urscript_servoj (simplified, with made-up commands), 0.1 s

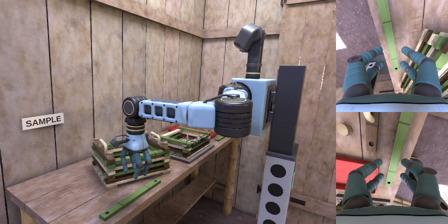R joints 85 106 -99 136 -99 80 19, 293 -380 69, 0 0 -100, -98 -20 0, 37, tips 19 -27 131, 19 27 131, -19 27 131, -19 -27 131. L joints 97 115 -99 116 -94 88 -11, 286 520 102, 1 0 -100, 98 -20 1, 38, tips 19 27 131, 19 -27 131, -19 -27 131, -19 27 131. Torso joints 638. Base. Camera -173 1026 437, 54 -82 -19, -83 -56 4
right: servoj([1.4901, 1.8505, -1.7217, 2.3713, -1.7229, 1.3980, 0.3315])
right: rq_move(170)
right: set_thumb([0.019, -0.027, 0.131])
right: set_index([0.019, 0.027, 0.131])
right: set_middle([-0.019, 0.027, 0.131])
right: set_ring([-0.019, -0.027, 0.131])
left: servoj([1.6887, 2.0129, -1.7261, 2.0223, -1.6389, 1.5413, -0.1895])
left: rq_move(167)
left: set_thumb([0.019, 0.027, 0.131])
left: set_index([0.019, -0.027, 0.131])
left: set_middle([-0.019, -0.027, 0.131])
left: set_ring([-0.019, 0.027, 0.131])
set_torso([0.638])
set_base([0.000, 0.000, 0.0000])

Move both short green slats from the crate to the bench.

right: servoj([1.5147, 1.7399, -1.6634, 2.4074, -1.6764, 1.4662, 0.2794])
right: rq_move(169)
right: set_middle([-0.019, 0.028, 0.131])
left: servoj([1.7226, 1.9693, -1.5762, 2.0873, -1.5515, 1.7163, -0.2766])
set_base([0.000, 0.000, 0.0001])
